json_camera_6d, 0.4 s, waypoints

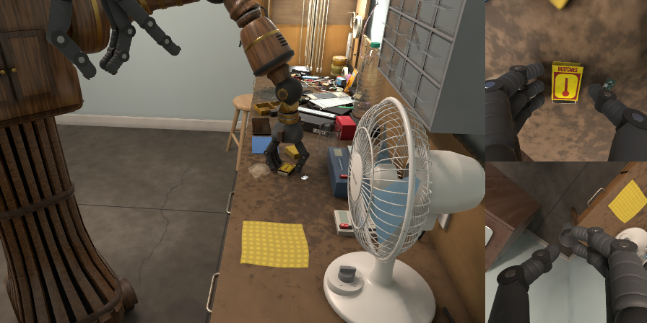R -190 -131 507, -1 87 49, 77 -31 56, 14, tips 0 -17 145, 23 15 146, 0 15 146, -23 101 131. L 135 11 1153, 3 88 47, 86 21 -46, 55, tips 0 37 145, 23 -35 147, 0 -35 147, -23 -35 147. Camera 596, 1 -87 -49
{"right": {"position": [-0.190, -0.131, 0.507], "rotation": [-0.643, -0.378, 0.665, 0.765, -0.308, 0.565], "gripper": 0.014, "thumb": [0.000, -0.017, 0.145], "index": [0.023, 0.015, 0.146], "middle": [0.000, 0.015, 0.146], "ring": [-0.023, 0.101, 0.131]}, "left": {"position": [0.135, 0.011, 1.153], "rotation": [0.509, -0.418, 0.752, 0.860, 0.214, -0.462], "gripper": 0.055, "thumb": [0.000, 0.037, 0.145], "index": [0.023, -0.035, 0.147], "middle": [0.000, -0.035, 0.147], "ring": [-0.023, -0.035, 0.147]}}

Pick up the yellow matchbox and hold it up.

{"right": {"position": [-0.191, -0.131, 0.507], "rotation": [-0.643, -0.379, 0.665, 0.765, -0.308, 0.565], "gripper": 0.014, "thumb": [0.000, -0.017, 0.145], "index": [0.023, 0.015, 0.146], "middle": [0.000, 0.015, 0.146], "ring": [-0.023, 0.103, 0.128]}, "left": {"position": [0.135, 0.017, 1.157], "rotation": [0.508, -0.418, 0.753, 0.860, 0.212, -0.463], "gripper": 0.048, "thumb": [0.000, 0.032, 0.145], "index": [0.023, -0.030, 0.147], "middle": [0.000, -0.030, 0.146], "ring": [-0.023, -0.030, 0.146]}}
